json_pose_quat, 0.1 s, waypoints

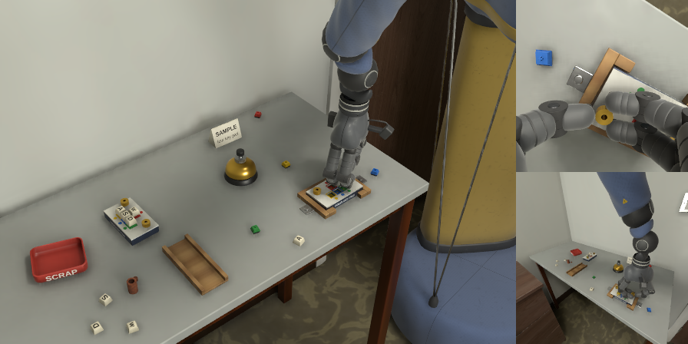R 249 -541 24, -1 0 -100, 85 -53 -1, 10, tips 0 -18 158, 15 12 160, -15 15 161. Camera 1293 -825 919, -77 7 -64, 9 100 0
{"arm": {"position": [0.249, -0.541, 0.024], "rotation": [0.003, -0.875, -0.484, 0.004], "gripper": 0.010, "thumb": [0.000, -0.018, 0.158], "index": [0.015, 0.012, 0.160], "middle": [-0.015, 0.015, 0.161]}}

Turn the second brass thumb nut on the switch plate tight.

{"arm": {"position": [0.249, -0.543, 0.023], "rotation": [0.002, -0.693, -0.721, 0.003], "gripper": 0.013, "thumb": [0.000, -0.019, 0.158], "index": [0.015, 0.017, 0.160], "middle": [-0.015, 0.017, 0.161]}}
